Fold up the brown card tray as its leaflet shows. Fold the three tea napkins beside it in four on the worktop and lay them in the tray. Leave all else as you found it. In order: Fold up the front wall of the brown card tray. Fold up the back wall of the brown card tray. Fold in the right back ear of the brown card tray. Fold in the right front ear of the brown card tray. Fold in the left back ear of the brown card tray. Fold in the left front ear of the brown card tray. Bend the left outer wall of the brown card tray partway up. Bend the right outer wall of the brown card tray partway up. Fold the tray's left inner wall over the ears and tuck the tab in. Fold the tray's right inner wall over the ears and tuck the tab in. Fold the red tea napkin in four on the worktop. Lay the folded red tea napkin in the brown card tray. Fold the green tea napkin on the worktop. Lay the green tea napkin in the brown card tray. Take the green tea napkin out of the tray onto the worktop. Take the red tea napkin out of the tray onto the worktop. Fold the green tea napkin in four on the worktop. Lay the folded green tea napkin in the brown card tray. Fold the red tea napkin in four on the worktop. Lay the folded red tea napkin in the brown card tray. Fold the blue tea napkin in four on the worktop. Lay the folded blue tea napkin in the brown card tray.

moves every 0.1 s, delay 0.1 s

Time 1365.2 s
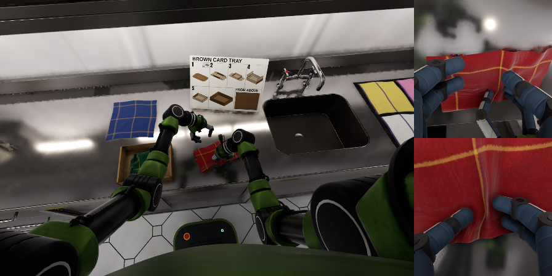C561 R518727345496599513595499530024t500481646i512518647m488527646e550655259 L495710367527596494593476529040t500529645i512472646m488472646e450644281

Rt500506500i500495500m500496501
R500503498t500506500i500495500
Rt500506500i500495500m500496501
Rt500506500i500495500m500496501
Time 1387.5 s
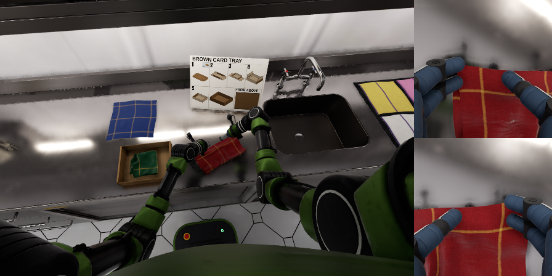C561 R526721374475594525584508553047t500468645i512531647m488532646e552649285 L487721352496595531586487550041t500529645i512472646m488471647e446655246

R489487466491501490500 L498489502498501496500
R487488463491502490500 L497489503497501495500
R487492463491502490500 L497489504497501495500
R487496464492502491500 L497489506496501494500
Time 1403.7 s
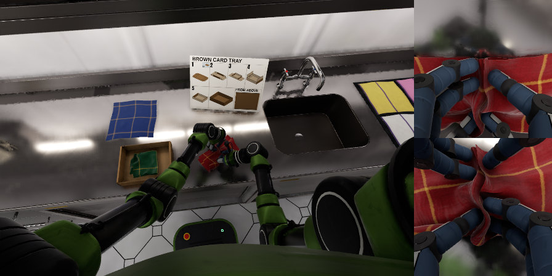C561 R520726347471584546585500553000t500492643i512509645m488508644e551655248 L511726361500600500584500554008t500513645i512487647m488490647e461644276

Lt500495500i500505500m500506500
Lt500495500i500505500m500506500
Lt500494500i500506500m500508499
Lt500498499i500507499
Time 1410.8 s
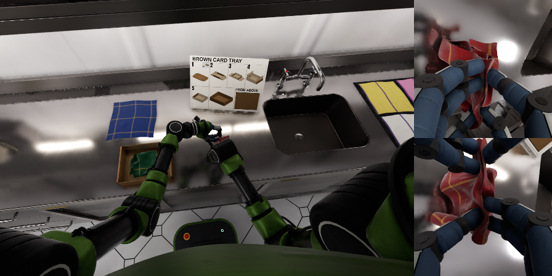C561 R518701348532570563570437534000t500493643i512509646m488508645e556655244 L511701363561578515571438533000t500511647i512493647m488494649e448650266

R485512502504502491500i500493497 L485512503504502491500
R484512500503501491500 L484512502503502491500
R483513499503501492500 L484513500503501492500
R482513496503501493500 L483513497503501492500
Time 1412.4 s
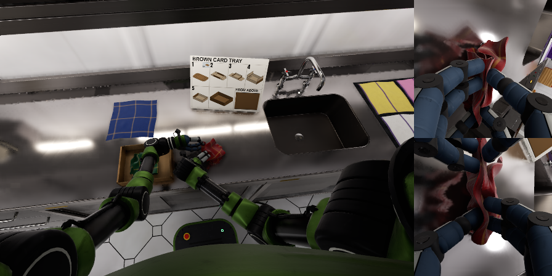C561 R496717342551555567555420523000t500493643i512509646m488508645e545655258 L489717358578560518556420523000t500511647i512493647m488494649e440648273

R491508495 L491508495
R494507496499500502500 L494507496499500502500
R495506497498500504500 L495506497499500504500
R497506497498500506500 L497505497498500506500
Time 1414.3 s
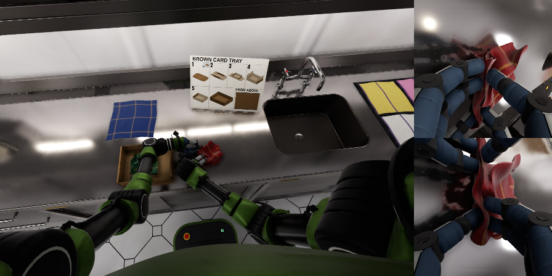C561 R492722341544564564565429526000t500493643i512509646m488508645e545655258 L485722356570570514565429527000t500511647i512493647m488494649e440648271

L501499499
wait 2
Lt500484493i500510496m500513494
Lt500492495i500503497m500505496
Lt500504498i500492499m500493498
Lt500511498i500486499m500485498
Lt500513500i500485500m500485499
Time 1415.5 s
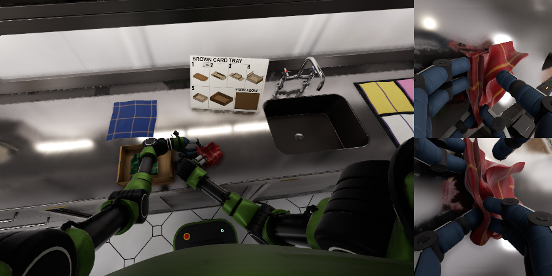C561 R492723341544564564565429526000t500493643i512509646m488508645e545655258 L485722356570570514565429527028t500523645i512478647m488478646e440648271

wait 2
L500498499
hold
R500499499 L500497499
L500497499
R500498499 L498496499
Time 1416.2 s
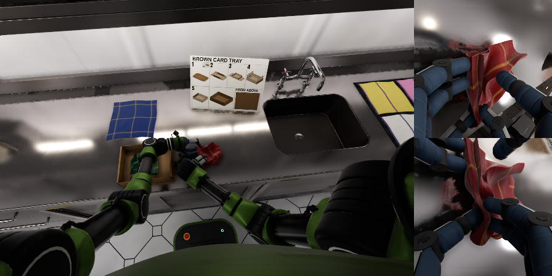C561 R492723341544564564565429526000t500493643i512509646m488508645e545655258 L485722356570570514565429527028t500523645i512478646m488478646e440649271

L496494498
R501497499499500500500 L494492498500499501500
R502496499498501500500 L492490498
R504492500496501501500 L490488498
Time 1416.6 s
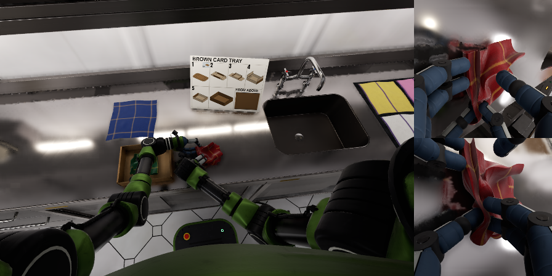C561 R492722341544564563565429527000t500493643i512509646m488508645e545655258 L484720356570570515566430527028t500523645i512478646m488478646e440649270

R506489500494502501500 L489487498501499501500
R509486501493502501500 L489487499501499502500
R511484501492502500500 L489487499501499502500
R512482501493501500500 L489486499501499502500
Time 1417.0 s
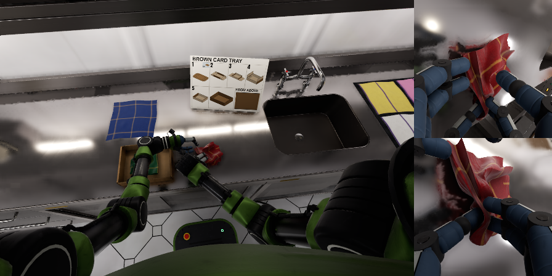C561 R493719341544568558566431530000t500493643i512509646m488508645e545655258 L480717356568571516566430527028t500523645i512478646m488478646e439650266

R513481501495499500500 L489485499502498502500
R514478502496496499500 L489484500503498502500
R516476503498494498500 L488483499504499503500
R519472504498492498500 L488482500504499503500
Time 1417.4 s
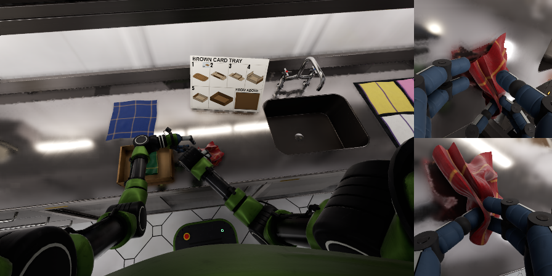C561 R497713341543571555566433535000t500493643i512509646m488508645e547655257 L477712356566572518567431527028t500523645i512478646m488478646e439652262

R521469505499490497500 L487481500505499504500
R523466506499488497500 L488481500505499504500
R524465507500487497500 L488481500506499504500
R525464507501486497500 L489481501506499504500
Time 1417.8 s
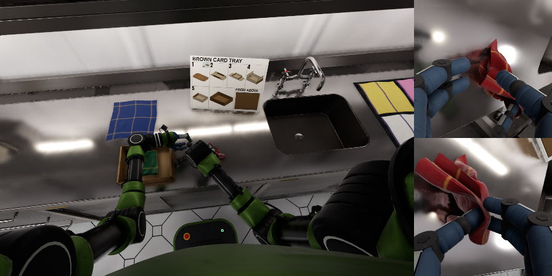C561 R504704344539571558560432543000t500493643i512509646m488508645e550655255 L473707357563574523570433524028t500523645i512478646m488478646e439653258

R525463508501485497500 L490482500506499504500
R524464508501484497500 L492483500506499504500
R523466508501484497500 L494484500506500504500
R521469508502483498500 L496486499506500504500
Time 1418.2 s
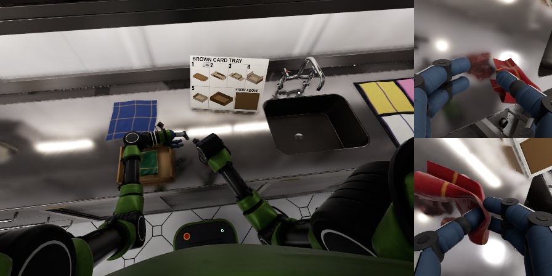C561 R511693347531570565550430551000t500493643i512509646m488508645e553655251 L469701357560575528573434521028t500523645i512478646m488478646e439653255

R520472507502483498500 L498488499506500504500
R517474507503483498500 L500489498507501504500
R515477506503483498500 L501489498507501505500
R514479506503483498500 L501489497507501505500
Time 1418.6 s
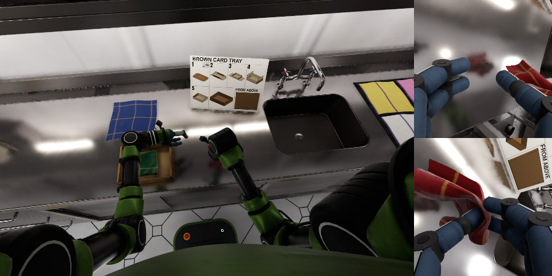C561 R516684349519568571538428558000t500493643i512509646m488508645e554655248 L468698357557576533575436516028t500523645i512478646m488478646e439654252

R513480506503482499500 L501490497506501505500
R513480507503482499500 L501490496506502504500
R513481507504481499500 L501491496507502504500
R512482507504481499500 L501491495507502504500
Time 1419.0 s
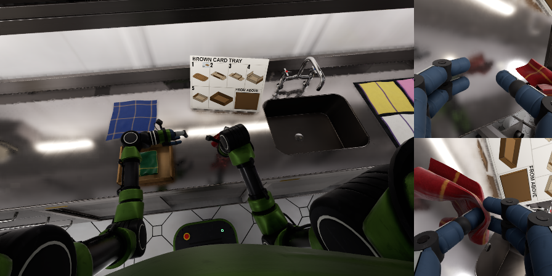C561 R520678352506566575526426562000t500493643i512509646m488508645e555655246 L469695357553576537579440511028t500523645i512478646m488478646e440654250

R512483507504480500500 L502492495507502504500
R512483507504480500500 L502492494507503504500
R511484507504479501500 L502492494508503504500
R510484508505479501500 L502492493508504505500
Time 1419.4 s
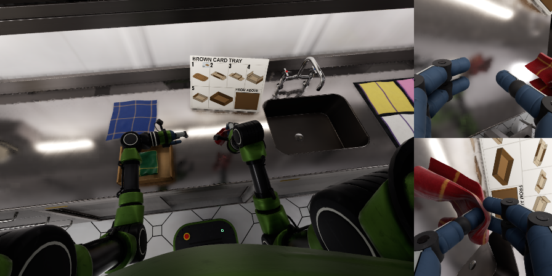C561 R524672354490562577512423563000t500493643i512509646m488508645e554655245 L469692356551575542582443504028t500523645i512478646m488478646e441655247

R510485508505478501500 L502493492508504505500
R509486508505478502500 L502494492508504504500
R509488508505477502500 L503494492508504504500
R507489509505476503500 L503495491509504504500
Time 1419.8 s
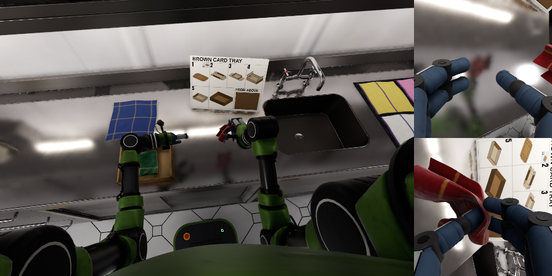C561 R526668357470558576498420561000t500493643i512509646m488508645e552655246 L469690354549574546584447496028t500523645i512478646m488478646e441655244

R507490509504475503500 L503496491509505504500
R506491509504475503500 L503497490509505504500
R505492508504476503500 L503497491509505503500
R503495505503483502500 L503498493507504502500
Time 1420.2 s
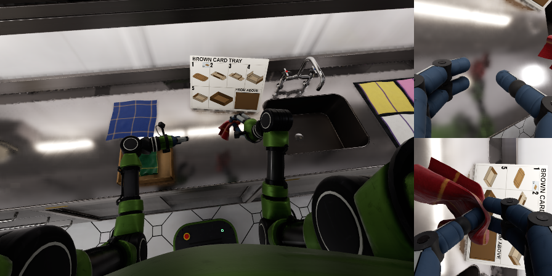C561 R528665360449554567486418555000t500493643i512509646m488508645e551655252 L470689351548571551586451487028t500523645i512478646m488478646e442655240

hold
hold
L500499498
hold
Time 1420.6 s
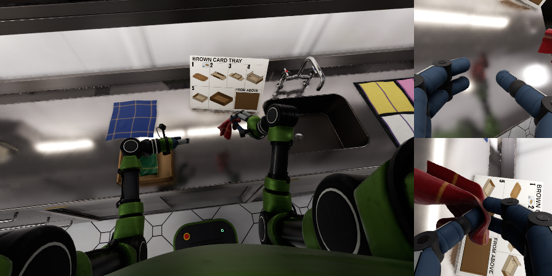C561 R528664361441552562481416551000t500493643i512509646m488508645e552655256 L471689350549569553586453482028t500523645i512478646m488478646e442655238

hold
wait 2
L500500499
R499499499 L499500499
hold
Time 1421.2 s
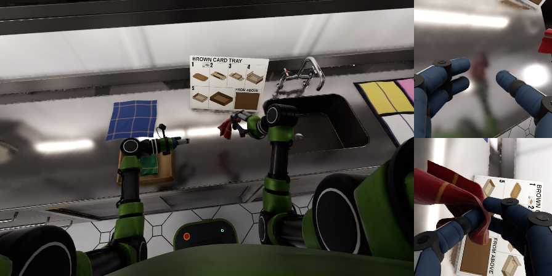C561 R528664361441552562481416551000t500493643i512509646m488508645e552655256 L471689350549569553586453482028t500523645i512478646m488478646e442655238

hold
hold
hold
L501500499t500501500i500499500m500499500
L503499499503502500500t500506500i500494500m500494500
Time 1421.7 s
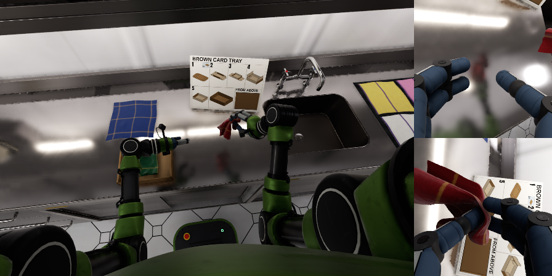C561 R528664361441552562481416551000t500493643i512509646m488508645e552655256 L471689350549569553586453482028t500523645i512478646m488478646e442655238

L506499499507505499500
L509498499510507499500
L511498499513508498500
L512497499515509498500
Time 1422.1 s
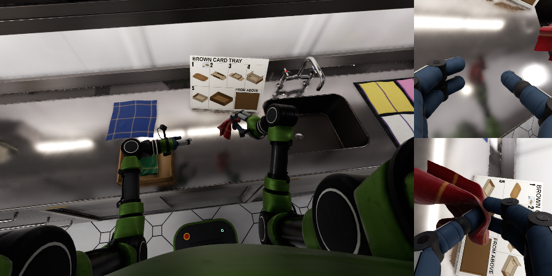C561 R528664361441552562481416551000t500493643i512509646m488508645e552655256 L472689350552565555585454475039t500529645i512472646m488473647e442655239

L513497499516510498500
L515497499518512498500
L516497500519513498500
L517497500521514497500
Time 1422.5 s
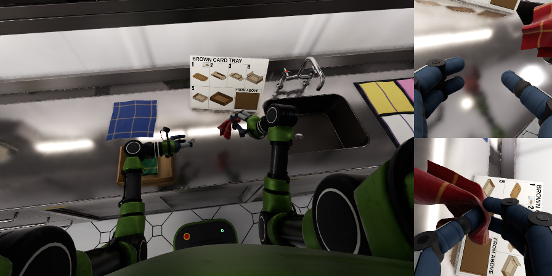C561 R528664361441552562481416551000t500493643i512509646m488508645e552655256 L477688350559554559581458458040t500529645i512472646m488472647e442655239

L518497500522514497500
L519497500522515497500
L519497500523515497500
L519497500522515497500
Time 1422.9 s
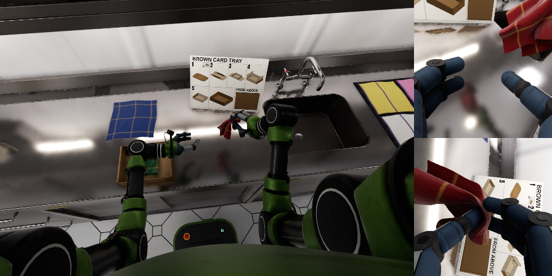C561 R528664361441552562481416551000t500493643i512509646m488508645e552655256 L483687351570538560571468438040t500529645i512472646m488472647e441655243

L518496500522514497500
L517496500520513498500
L516497500518512498500
L514498500516511498500
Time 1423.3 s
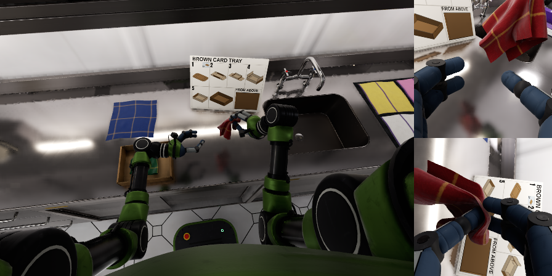C561 R528664361441552562481416551000t500493643i512509646m488508645e552655256 L489685351580523556560483422040t500529645i512472646m488472647e441654249

L513498500515510498500
L511498500514509498500
L510497500512508499500
L507498499509506499500
